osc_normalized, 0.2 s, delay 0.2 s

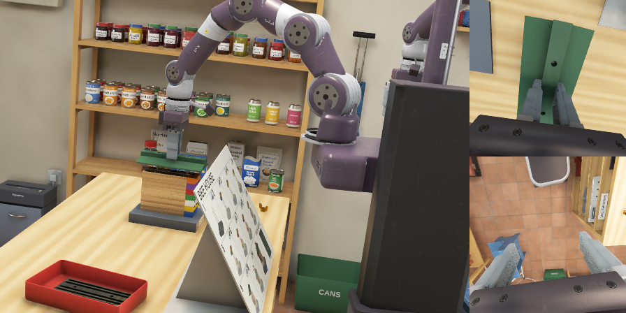R 345 -58 357, 0 0 -100, 0 100 0, 94. L 270 571 193, 0 0 -100, -99 16 0, 21. Base. Camera -1407 432 611, 97 -2 -24, 1 -99 10

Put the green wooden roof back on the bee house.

[0.000, 0.000, 0.000, 0.000, 0.000, 0.000, -1.00, -0.003, -0.003, -0.014, 0.000, 0.000, 0.000, 0.75, 0.000, 0.000, 0.000]
